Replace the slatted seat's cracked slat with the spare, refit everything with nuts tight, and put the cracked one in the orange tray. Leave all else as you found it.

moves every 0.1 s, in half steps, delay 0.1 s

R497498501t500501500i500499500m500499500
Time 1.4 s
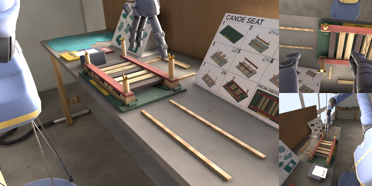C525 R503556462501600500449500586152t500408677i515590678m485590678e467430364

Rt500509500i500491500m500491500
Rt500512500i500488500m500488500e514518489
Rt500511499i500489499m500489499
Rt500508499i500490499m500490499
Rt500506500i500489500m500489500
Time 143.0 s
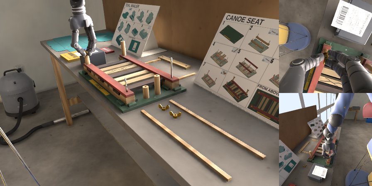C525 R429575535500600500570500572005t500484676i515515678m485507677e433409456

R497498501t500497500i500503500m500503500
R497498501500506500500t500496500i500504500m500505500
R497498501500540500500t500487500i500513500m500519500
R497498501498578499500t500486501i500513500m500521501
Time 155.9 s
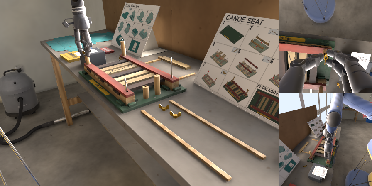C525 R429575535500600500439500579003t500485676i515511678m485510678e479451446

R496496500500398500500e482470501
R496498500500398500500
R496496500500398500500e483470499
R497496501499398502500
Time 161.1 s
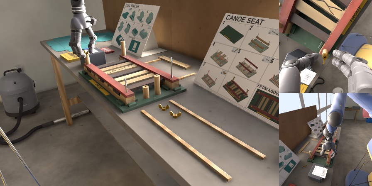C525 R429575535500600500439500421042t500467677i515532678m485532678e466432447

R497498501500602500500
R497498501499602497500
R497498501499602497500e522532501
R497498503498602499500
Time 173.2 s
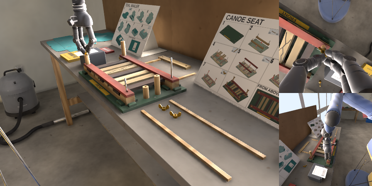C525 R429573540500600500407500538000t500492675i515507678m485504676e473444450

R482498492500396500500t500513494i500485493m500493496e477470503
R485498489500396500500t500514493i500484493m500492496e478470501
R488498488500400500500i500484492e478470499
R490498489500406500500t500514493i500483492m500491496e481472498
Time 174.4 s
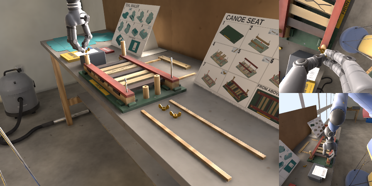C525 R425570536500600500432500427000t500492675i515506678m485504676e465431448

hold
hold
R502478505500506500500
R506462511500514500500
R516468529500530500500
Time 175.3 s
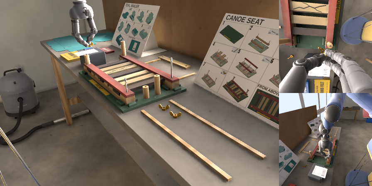C525 R433565548500600500406500465000t500492676i515506679m485504676e465437454

R564508599501614498500t500511495i500487494m500494497e505570559
R564508599501616498500t500512494i500485493m500493497e496570564
R563508597500614496500t500514493i500484492m500492496e490572568
R555508585500600496500t500515493i500483492m500491496e486564564
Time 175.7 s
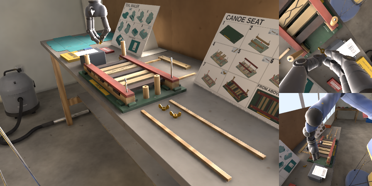C525 R446567568499600499410499544000t500492675i515506679m485503676e465451466

R545510572502584496500e485556555
R531520550502558496500i500482491
R519534532502538496500
R507552514501518498500
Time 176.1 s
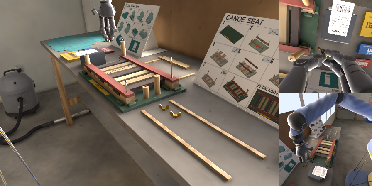C525 R455571581499600499446500584000t500493675i515506679m485503676e462461475

R503566503t500513494i500483492m500493497
R498574499t500508496i500487494m500496498
R498572499t500505498i500490495m500499499e509546508
R496568498e507542509
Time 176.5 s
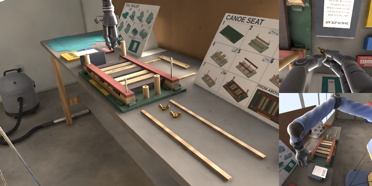C525 R456585583500600499450501587000t500492675i515506679m485503676e464471478

R496562498t500506497i500489495m500498499
R496548498t500506498i500490496
R498534499
R498514499
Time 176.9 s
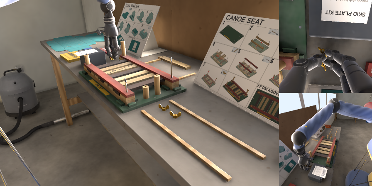C525 R456598582500600499450501587000t500492676i515506679m485504676e466478479

hold
R498504499t500508497i500489495m500496499
Rt500510495i500487494m500495498
Rt500508496i500490495m500496498
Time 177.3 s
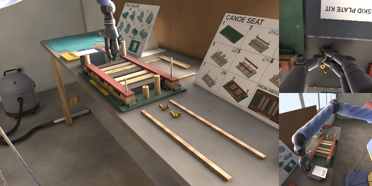C525 R456598583500600500450500587000t500492676i515506678m485504676e466478479

Rt500503499i500497499m500499499
Rt500499500i500501500m500501500
Rt500497500i500502500m500503500
Rt500496500i500504500m500504500
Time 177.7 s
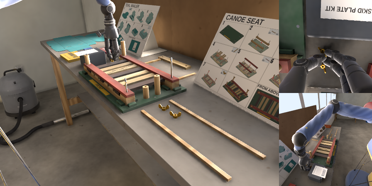C525 R456598582500600500450500587000t500491676i515506678m485504676e466478479

Rt500495500i500505500m500505500
Rt500486501i500517501m500514501
Rt500477502i500524501m500522502
R498496499t500472501i500524500m500521501
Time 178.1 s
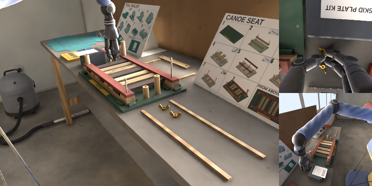C525 R456599582500600499450500587007t500484675i515514677m485513676e466478479

R498476499t500473500i500527499m500518501
R498454499t500480500i500517500m500513501
R498434499t500500501i500502501m500505501
R498430499t500510501i500493501m500499500e490460493
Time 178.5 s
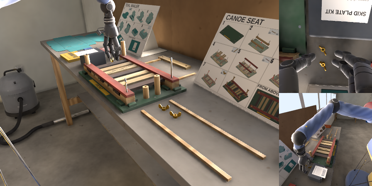C525 R456593583500600500450500587061t500454676i515541677m485535678e465473478

R498426499t500512501i500491501m500497500e487458494
R498428499500500500500e487460494
R498428499
R500430500e477450499
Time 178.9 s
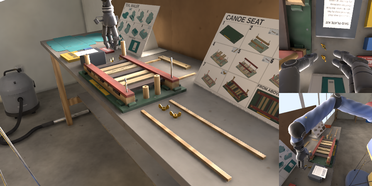C525 R456580582500600500450500587044t500466677i515533678m485533678e464466476

R500428500e468438499
R498430499e471446496
R501434494
R508444486
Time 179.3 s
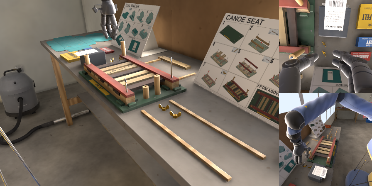C525 R456565582500600500450500587043t500466677i515532678m485532678e459454475

R524462469
R537480450
R550492430
R559496419e552488431
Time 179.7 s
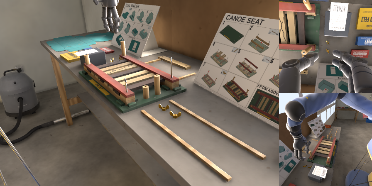C525 R462557575500600500450500587043t500467677i515532678m485532678e465448464

R554502425e544492438
R541508441e536500452
R521524466e526516476
R511532485e515522496
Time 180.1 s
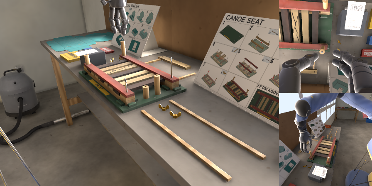C525 R472558561500600500450500587043t500466677i515532678m485532678e473447453

R500526496
hold
hold
hold
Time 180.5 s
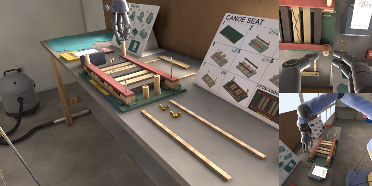C525 R473563559500600500450500587043t500466677i515532678m485532678e474449453

hold
hold
R497512501t500506500i500495500m500495500
R497528501
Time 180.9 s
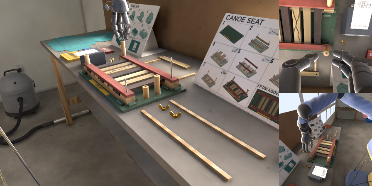C525 R473564559500600500450500587041t500468677i515531678m485531678e474449453

R498536499t500506500i500495500m500495500
R497534501t500506500i500495500m500495500
R496528500t500506500i500495500m500495500
R496526500t500506500i500495500m500495500
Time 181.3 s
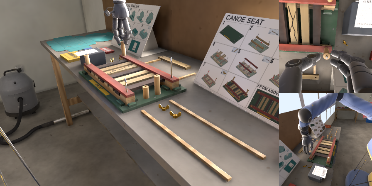C525 R473571559500600500450500587026t500476677i515525678m485525678e476454454

Rt500506500i500495500m500495500
R497504501t500506500i500495500m500495500
R497498501t500506500i500495500m500495500
Rt500506500i500495500m500495500
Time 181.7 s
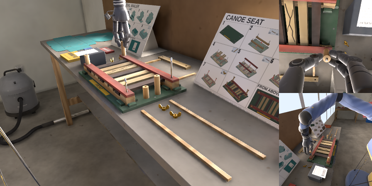C525 R473573559500600500450500587013t500483677i515519678m485519678e476456454

Rt500501499i500495500m500495500
Rt500500499i500500499m500495500
Rt500503499i500498499m500499500
Rt500508498i500496499m500498499
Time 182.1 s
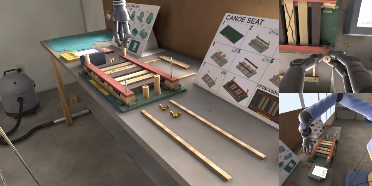C525 R473573559500600500450500587011t500483677i515518678m485515678e476456454

Rt500511496i500492498m500496498
Rt500511496m500495498
Rt500510496m500495498
R497494501
R497472501
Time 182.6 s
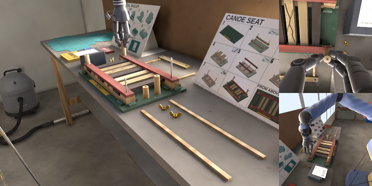C525 R473573559500600500450500587008t500485677i515517678m485515678e476456454

R497450501e488472497
R497436501i500492497m500495498
R497432501t500511496i500491497m500494498
R497432501t500509497i500492497m500495498
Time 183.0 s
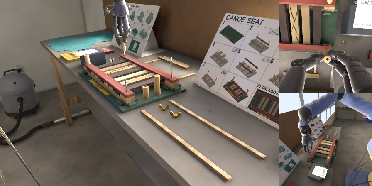C525 R473563559500600500450500587008t500485677i515517678m485515678e474448452

R497432501
R492438499e479466498
R481446494e472454494
R454462485e472452490
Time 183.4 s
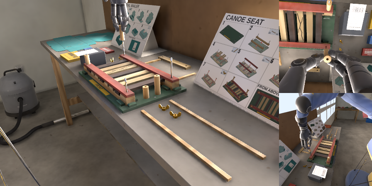C525 R473552559500600500450500587008t500485677i515517679m485515678e471443451

R433484478e487470486
R426500475e501490487
R436508477t500509496m500494498e508502491
R457524484e512514498
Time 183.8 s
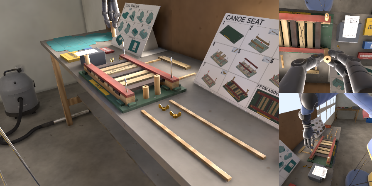C525 R460548555501600500450500587008t500485677i515517679m485515678e468435447

R476536494e513522506
R490540498
R496536500
R496536500
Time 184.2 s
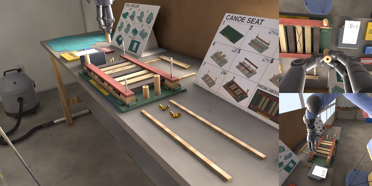C525 R456554553500600500450500587008t500486677i515517679m485515678e470438448

R496534500
R496534500
R497536501
R497536501
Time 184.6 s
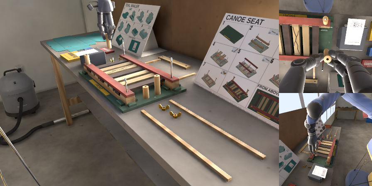C525 R456563553500600500450500587008t500486677i515517679m485515678e473444450

R497534501
R496534500
R496534498e517536507
R498534499
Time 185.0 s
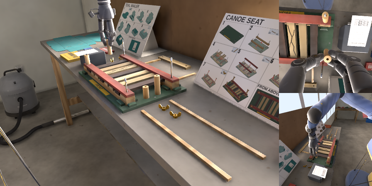C525 R456571553500600500450500587008t500486677i515517679m485515678e475450451

R498536499
R497536501
R497534501
R497534501
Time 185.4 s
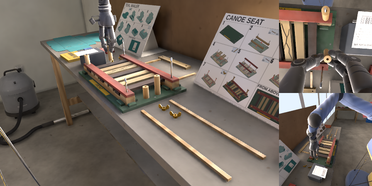C525 R456578553500600500450500587008t500486677i515517679m485515678e477454452

R497532501
R497520501
hold
Ri500491497
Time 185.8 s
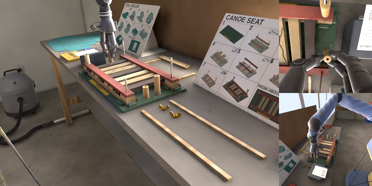C525 R456584553500600500450500587008t500486677i515517678m485515678e478458454

Rt500508497i500492497
Rt500506498i500494498m500496498
Rt500502499i500498499m500498499
Rt500499500i500501500m500501500
Rt500498500i500502500m500502500
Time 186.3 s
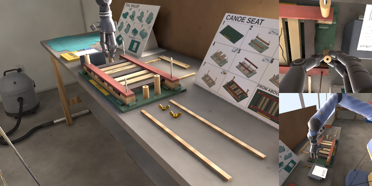C525 R456584553500600500450500587009t500485677i515518678m485515678e478458454

Rt500497500i500503500m500504500
Rt500496500i500504500m500504500
Rt500487499i500511499m500512500
Rt500485499i500512499m500513500
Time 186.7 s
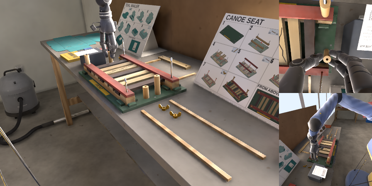C525 R456584553500600500450500587017t500480677i515522679m485520678e478458454

R498494499t500488500i500509500
R498474499e493482497
R496450500
R487440494m500501500
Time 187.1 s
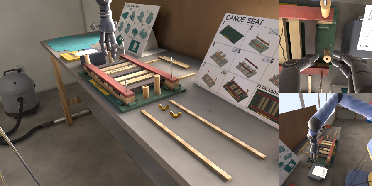C525 R456581553500600500450500587042t500467677i515532678m485531678e477455453

R474444484
R451456468
R431464453e502476475
R416470442e501474472
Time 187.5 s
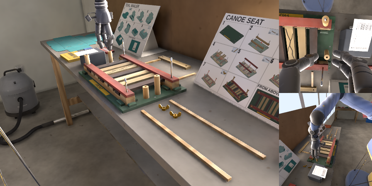C525 R451571549500600500450500587043t500467677i515532678m485532678e477450449

R412472440e502478475
R424480450e501486483
R440492461
R462512477
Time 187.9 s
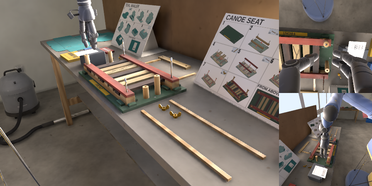C525 R433566537501600501450500587043t500467677i515532678m485532678e476444443

R481528489
R491524496
hold
hold
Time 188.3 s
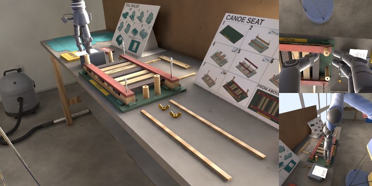C525 R430571534500600500450500587043t500467677i515532678m485532678e478447444

hold
hold
hold
R499512502t500505500i500495500m500496500
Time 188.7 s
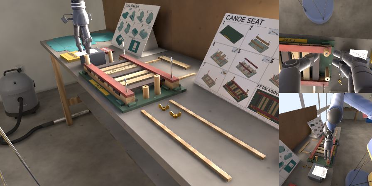C525 R430570534500600500450500587043t500467677i515532678m485532678e478447444

R499528502m500495500
R498534504t500506500i500495500
R497532503t500506500i500495500m500495500
R497530501t500505500i500495500m500495500e505518509
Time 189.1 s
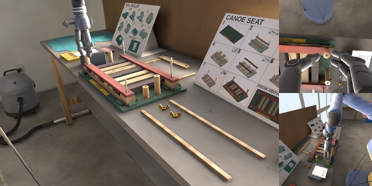C525 R430576535500600500450500587032t500472677i515527678m485527678e479450446

R497526501t500505500i500495500
R497516501t500505500i500495500m500495500
Rt500505500i500495500m500496500
Rt500505500i500495500m500495500
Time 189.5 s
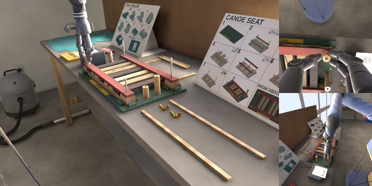C525 R430581535500600500450500587020t500479677i515521678m485522678e479453448

R496498498t500505500i500495500m500495500
Rt500501500i500494500m500495500
Ri500499499m500495500
Rm500495500
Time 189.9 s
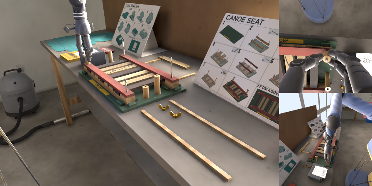C525 R430581535500600500450500587012t500482677i515516679m485515678e479453447

Rm500495500
R497498501t500504498i500497499m500499499
Rt500509497i500493499m500497498
Rt500513495i500491497m500494496
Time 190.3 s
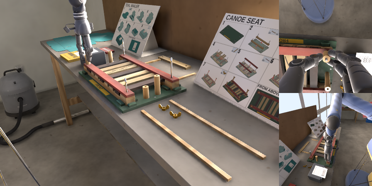C525 R430581535500600500450500587010t500483676i515516678m485514678e479453447

R497494501t500510496m500493497
R497474501t500508497i500494498m500495498
R497450501
R497436501
